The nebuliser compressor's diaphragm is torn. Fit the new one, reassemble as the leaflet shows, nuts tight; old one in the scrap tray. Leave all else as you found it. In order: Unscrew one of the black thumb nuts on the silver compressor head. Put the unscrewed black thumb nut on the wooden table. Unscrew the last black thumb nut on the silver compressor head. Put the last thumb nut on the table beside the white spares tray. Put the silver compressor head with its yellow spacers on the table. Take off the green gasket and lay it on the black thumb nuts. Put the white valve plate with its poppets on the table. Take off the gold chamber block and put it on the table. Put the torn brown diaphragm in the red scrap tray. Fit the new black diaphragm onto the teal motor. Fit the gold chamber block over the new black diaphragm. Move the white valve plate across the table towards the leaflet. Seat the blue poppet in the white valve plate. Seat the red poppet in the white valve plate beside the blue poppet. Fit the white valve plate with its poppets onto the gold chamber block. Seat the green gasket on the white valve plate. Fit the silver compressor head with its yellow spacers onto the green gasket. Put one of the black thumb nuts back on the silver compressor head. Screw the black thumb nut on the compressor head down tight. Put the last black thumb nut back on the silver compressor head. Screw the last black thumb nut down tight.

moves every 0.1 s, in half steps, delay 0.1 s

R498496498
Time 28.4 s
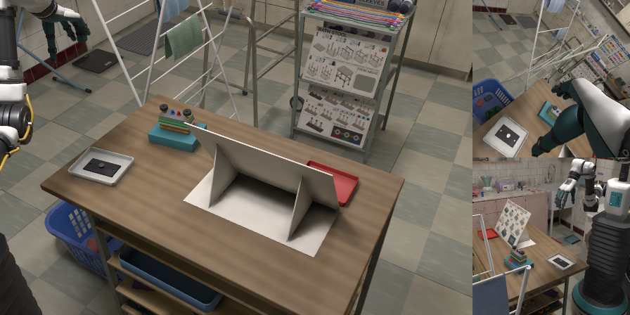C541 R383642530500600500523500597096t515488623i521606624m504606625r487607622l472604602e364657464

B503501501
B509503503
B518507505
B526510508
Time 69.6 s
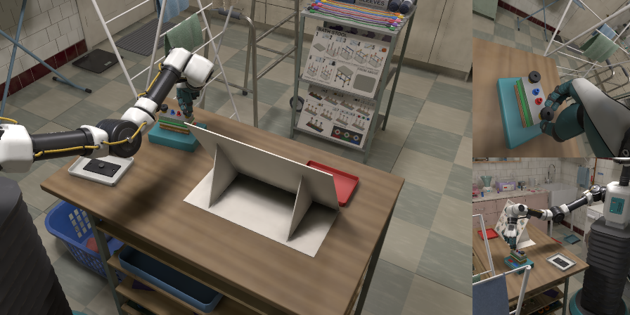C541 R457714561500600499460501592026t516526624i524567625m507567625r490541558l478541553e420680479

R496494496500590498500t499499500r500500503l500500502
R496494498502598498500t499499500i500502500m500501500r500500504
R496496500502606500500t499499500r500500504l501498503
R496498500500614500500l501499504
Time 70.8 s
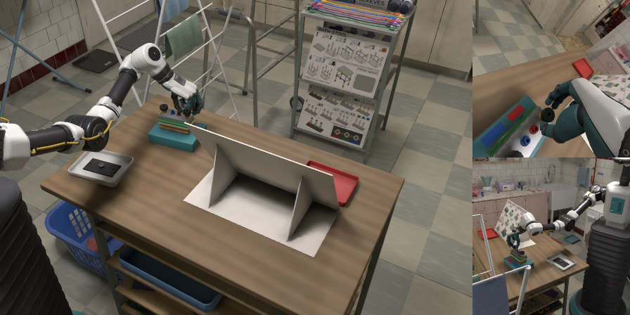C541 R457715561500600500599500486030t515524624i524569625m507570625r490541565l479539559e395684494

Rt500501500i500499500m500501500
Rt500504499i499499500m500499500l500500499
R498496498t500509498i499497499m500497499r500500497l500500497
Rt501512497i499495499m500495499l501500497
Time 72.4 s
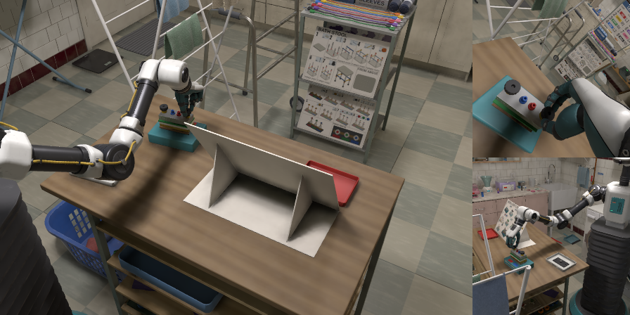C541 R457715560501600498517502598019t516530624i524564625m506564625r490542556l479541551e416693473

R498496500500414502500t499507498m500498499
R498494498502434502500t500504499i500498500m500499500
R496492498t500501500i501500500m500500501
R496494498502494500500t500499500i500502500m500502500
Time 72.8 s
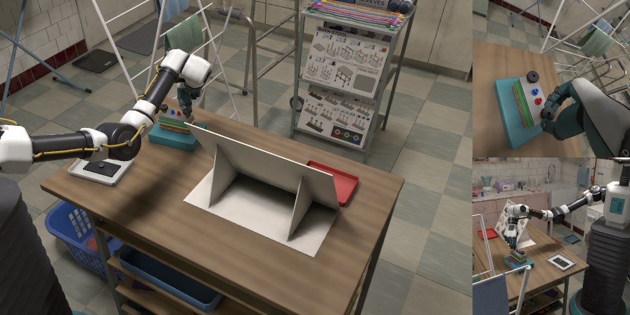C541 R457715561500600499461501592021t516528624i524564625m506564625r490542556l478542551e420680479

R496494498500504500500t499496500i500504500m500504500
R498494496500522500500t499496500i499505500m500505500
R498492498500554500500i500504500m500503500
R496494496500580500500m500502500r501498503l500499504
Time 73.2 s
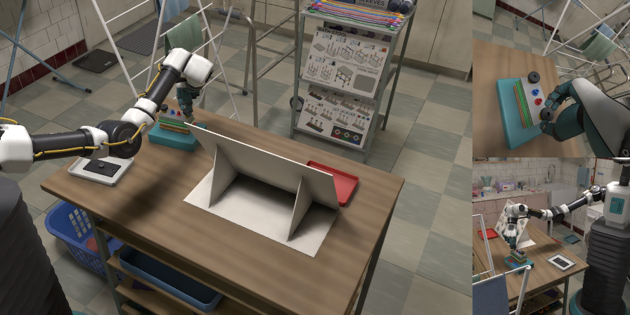C541 R457714561500600499463501593028t516525625i524568626m507568625r490542556l478542551e420681479

R496494496500594500500r500498506l500499503
R496496498500602498500r500499505l501498506
R496496500500610498500r500500503l500500503
R496496500500618498500r500500502l500500503
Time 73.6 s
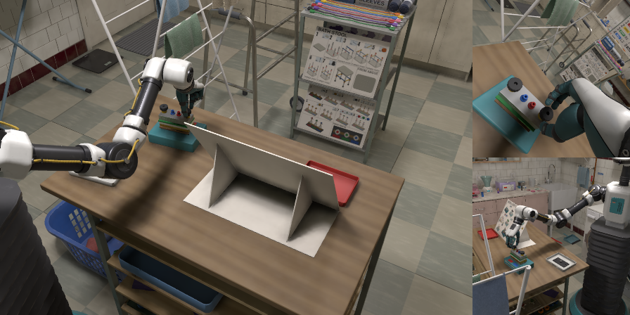C541 R457714560500600499525501597032t515523625i524570626m507570625r490540561l478540555e415694473

R498498498500624498500r500500502l500500502
R498498498500626498500r500500502
R496498498498618498500r500500502
R496498500498606498500r500500502l501500501
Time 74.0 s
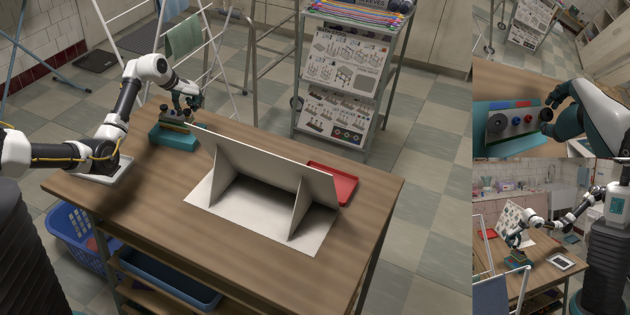C541 R457714560500600500589500545032t515523625i524570626m507570625r490541563l478540558e401696483

R496500498498594498500t500503500i500498500m500499500r500500502l501499501
R496500496498566498500t500506500i500494500m500495500
hold
R498496496t500501500i500499500m500498500
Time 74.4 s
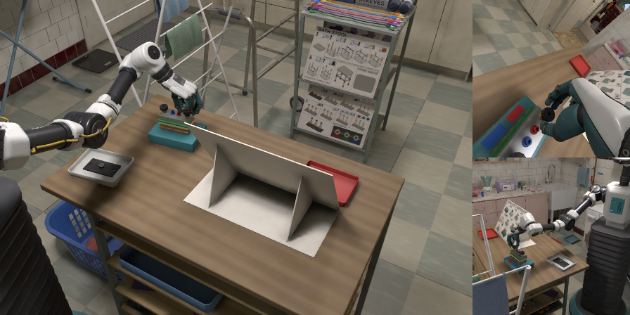C541 R457714561500600500598500483027t515526625i524568626m507568625r490540566l479539559e395683495

R498496498500496500500t500505498i499499499
R498496498500474500500t500510497i499496499m500498499r500500497l500500498
R498496498500442500500t501514496i499494498m499496498l501500497
R500496496500420500500t501512497r500500497
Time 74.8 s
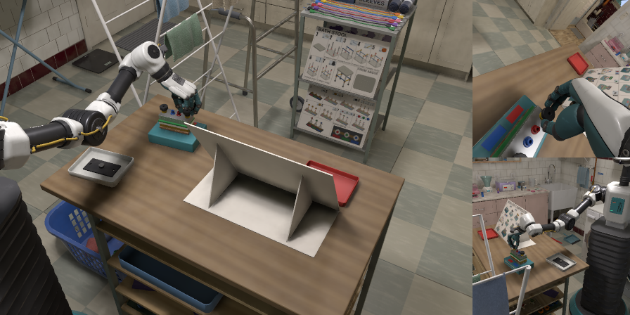C541 R457715561500600499599500487021t515529624i523565625m507566625r490540565l479539559e395684494

R500494496500400502500m500495499r500500497l501501497
R500494498500384502500t500512497m500496499r500500497
R500494498500372500500r500500497l500500498
R500494498502372500500t499512497r500500497l500500498
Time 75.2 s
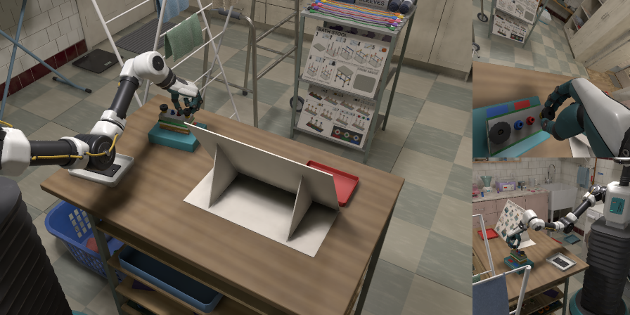C541 R457715561500600499586501551020t516530624i523564625m506565625r490540561l479540555e402696482

R500494498502380502500l500500498
R498494498502388502500
R498494500502398502500r500501498l500501498
R498494500502406502500
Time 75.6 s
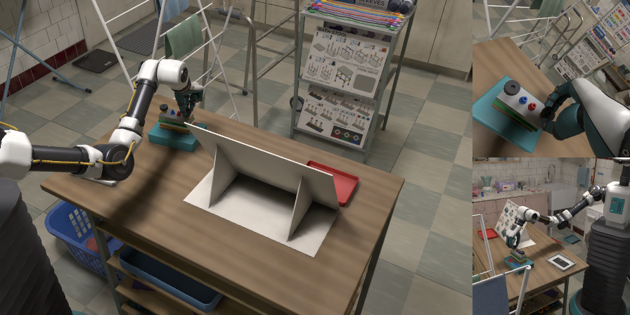C541 R457715560501600498519502598020t516530624i523564625m506565624r490540558l479540553e416693473

R500494500502414502500
R498494500502432502500t499507498i500497499m500498499
R498492498t500501500i500499500m500499500r500500501l500500501
R496492498t500498500i500502500m500502500
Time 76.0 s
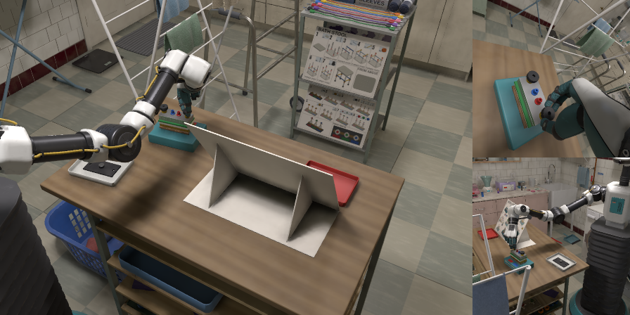C541 R457715560501600499461501592020t517530624i524564625m506564624r490541557l479541551e420681479

R498492498500502500500t500496500i500504500m500505500
R498492498500520500500i500504500
R498492498500552500500i500502500m500502500
R496494496500578500500t499498500i500501501m500501501r500499503l500500502
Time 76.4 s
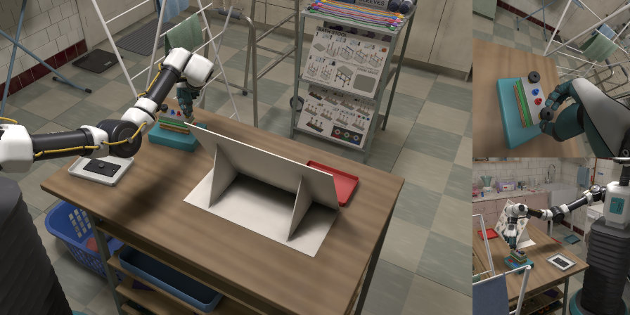C541 R457714561500600499462501593028t517526624i524568625m506568624r490541558l478541552e420681479

R496494496500594500500i500501501r500498503l500500503
R494496498500600500500t499499500i500501500m500501500r500500505l500499503
R496496500500608498500t499499500i500501500r500500504
R496498500500618498500r500501503l500500502
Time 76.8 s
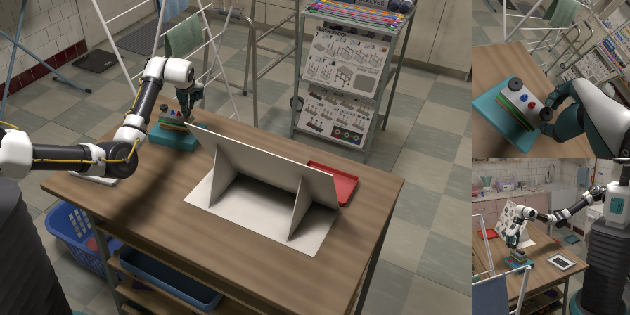C541 R457713560500600499523501597031t516524624i524569626m506569625r491539561l478540555e416693473

R498498500500626498500r500500502l500500502
R498498498500628498500r500500502
R496498498498618498500l501499503
R496500498498606498500
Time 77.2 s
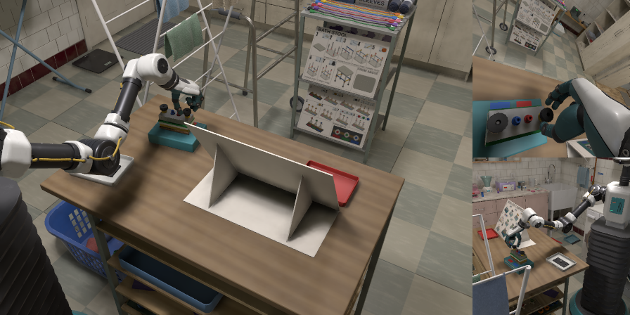C541 R457714561499600500588500547032t515523624i524570626m506570625r491540565l478540557e402696482

R496500498498594498500
R496498496498568498500t500505500i500494500m501496501
R496496496498532498500
R498496496498506500500t500505500m500496500
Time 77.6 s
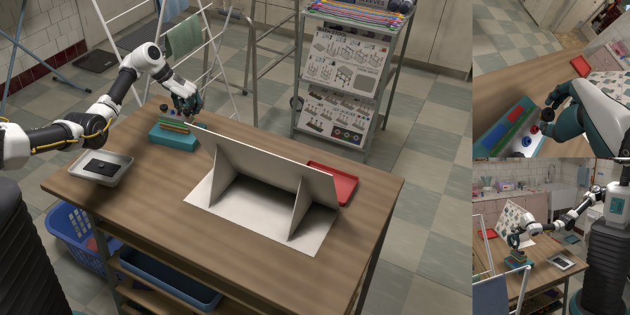C541 R457714561500600500599500484030t515524624i524569626m506569625r491540566l479539560e395684495

R498496498500496500500t500503499
R498496498500478500500t500507498i499497499m500497499r499501498l500500498
R498496498500448500500t500509498i499496499m500497499r500500497
R498496496500422500500r500500497l501500497
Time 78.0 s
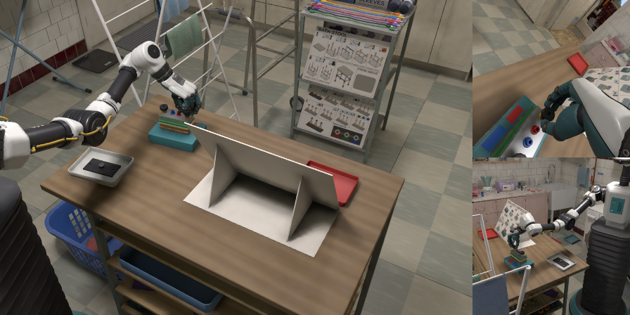C541 R457714561500600500599500486022t516528624i524564626m506565625r490540565l479539559e395684495

R500496496500400500500t500509498i500495499m500496499r500500497
R500496498500386502500t500510497i500494498m500496498r500500497l501501497
R500496498500376502500t500512497i499494498m500495498r500500497
R498496498500372500500r500500497l500500498
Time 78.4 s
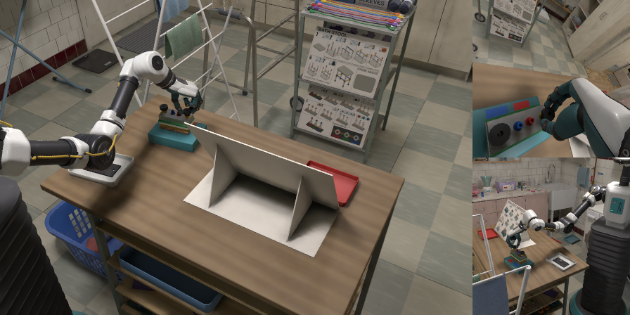C541 R457714561500600499587501549020t516529624i524563625m506564625r490540561l479539556e402696482

R498494498502378500500r500500497l500500498
R498494498502386502500t499512497l500500498
R498494498502396504500
R498494498502406502500r499501499l500501498
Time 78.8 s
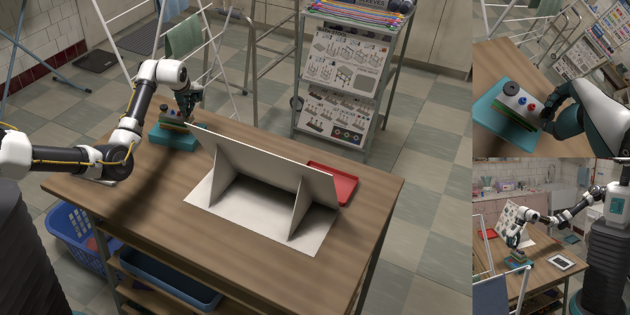C541 R457714561501600499521501598020t516529624i524564625m506564624r491540558l479540553e415694473

R498494498500414502500
R498494498500430502500t500507498i500497499m500497499r500501500l500500499
Rt500501500i500499500m500499500r501499500l500499501
R496494498502494502500t500498500i500502500m500502500
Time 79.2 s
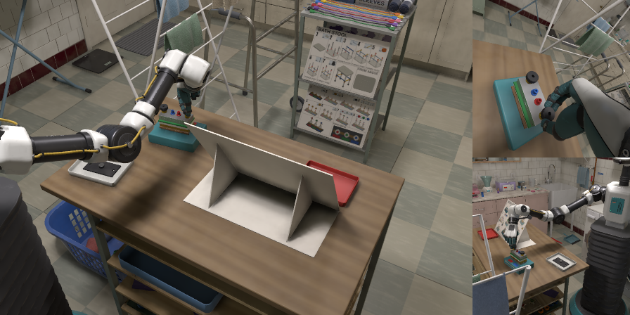C541 R457714561501600499462501592020t515529624i524564625m506564625r490541557l479541551e420681479

Rt500497500i500504500m500504500r500499500
R498494496500502500500t500496500i500505500m500505500
Rt500497500m500503500
Rr500500502l501500503
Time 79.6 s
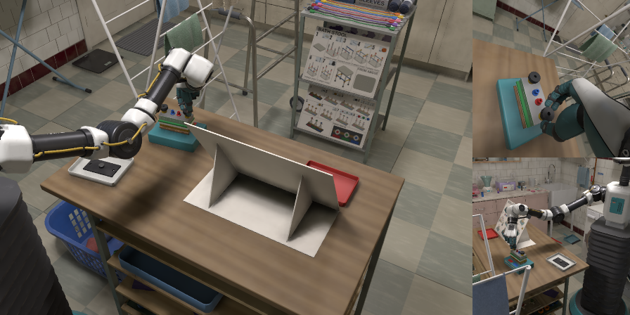C541 R457714561500600500459500591027t515526624i524567625m506568625r491540557l478540552e420680479

R496496498500502500500t500499500i500501500m500501500r500501505l501499503
R498494498500528500500i500501500r500500505
R498492498500562500500r500499503l500501503
R498494496500586500500r499500502l500501503
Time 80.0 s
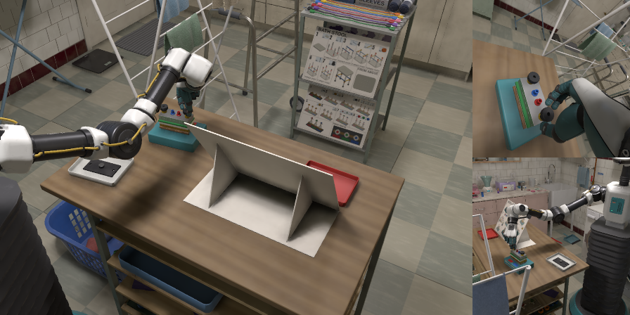C541 R457714561500600499466501594031t515524624i524569625m506570625r491540562l479539555e420682478

R496494498500596498500r500500502l500500503
R496496498500602498500r500500502l500500502
R496496500500614498500r500500502
R496498500500622498500l500500501
